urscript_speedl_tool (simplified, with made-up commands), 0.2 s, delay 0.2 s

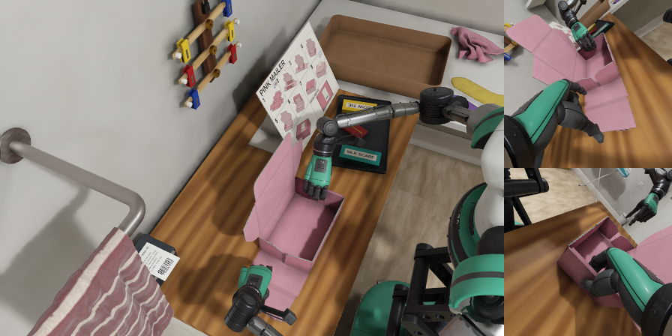R 175 1146 790, 0 100 -1, -24 -1 -97, 4, tips 15 39 124, 21 60 125, 4 56 125, -13 52 121, -28 56 109. L -10 1100 459, 4 99 15, -24 15 -96, 63, tips 15 6 124, 15 -100 125, 6 -44 74, -10 -40 66, -21 -39 60. Base. Camera 1195, -3 79 62, 100 4 0

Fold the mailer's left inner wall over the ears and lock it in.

right: speedl(in_tool([0.000, 0.000, 0.000, 0.00, 0.00, 0.00]), a=5)
right: rq_move(255)
right: set_thumb([0.000, 0.000, 0.000])
right: set_index([0.000, 0.000, 0.000])
right: set_middle([0.000, 0.000, 0.000])
right: set_ring([0.000, 0.000, 0.000])
right: set_little([0.000, 0.000, 0.000])
left: speedl(in_tool([-0.029, 0.034, 0.067, -0.14, 0.03, 0.12]), a=5)
left: rq_move(139)
left: set_thumb([0.000, 0.000, 0.000])
left: set_index([0.000, 0.048, -0.067])
left: set_middle([0.000, 0.000, 0.000])
left: set_ring([0.000, 0.000, 0.000])
left: set_little([0.000, 0.000, 0.000])
set_base([0.000, 0.000, 0.00])
